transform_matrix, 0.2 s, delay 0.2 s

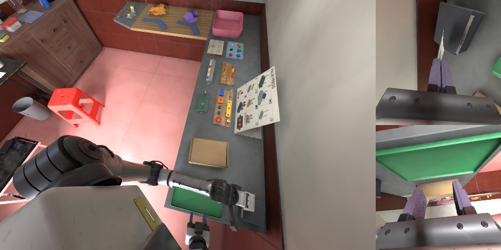R 136 -98 896, 48 39 -79, -63 77 0, 50. L 346 -177 967, 41 -65 -64, -34 54 -77, 0. Base. Camera 201 45 1630, 29 31 -90, 74 -67 0
right matrix: -0.608 -0.634 0.477 0.136 -0.501 0.773 0.389 -0.098 -0.616 -0.002 -0.788 0.896; gripper: 0.050
left matrix: -0.847 -0.345 0.405 0.346 -0.532 0.544 -0.649 -0.177 0.003 -0.765 -0.644 0.967; gripper: 0.000
base: 0.000 0.000 0.000

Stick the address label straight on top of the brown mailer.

right matrix: -0.609 -0.634 0.478 0.136 -0.500 0.774 0.389 -0.096 -0.616 -0.002 -0.788 0.896
left matrix: -0.820 -0.372 0.435 0.372 -0.573 0.526 -0.629 -0.080 0.005 -0.765 -0.644 0.963
